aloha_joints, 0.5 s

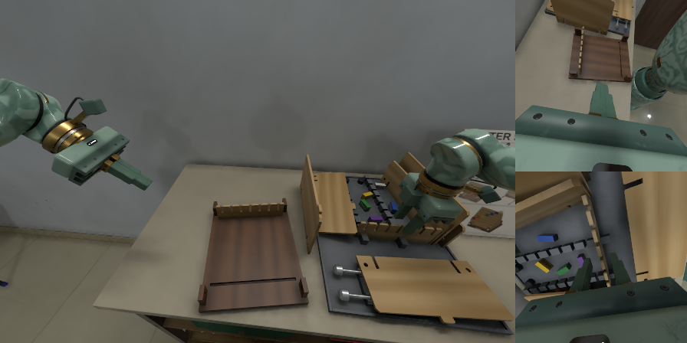R joints 101 71 -89 108 -126 107 -80, 482 -376 869, 0 0 -100, -99 11 -1, 34. L joints 101 68 -75 103 159 -95 -32, 483 239 1005, -7 -70 -71, -100 9 0, 0. Torso joints 215. Base. Head 0 39. Camera 207 0 1260, 78 0 -63, 0 -100 0
[1.755, 1.190, -1.306, 1.792, 2.772, -1.656, -0.553, 0.00, 1.757, 1.239, -1.552, 1.892, -2.199, 1.870, -1.400, 0.31, 0.215, 0.000, 0.000, 0.000, 0.002, 0.681]

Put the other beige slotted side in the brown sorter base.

[1.755, 1.190, -1.306, 1.792, 2.773, -1.656, -0.553, 0.00, 1.689, 1.236, -1.559, 1.885, -2.203, 1.785, -1.361, 0.31, 0.215, 0.000, 0.000, 0.000, 0.002, 0.681]
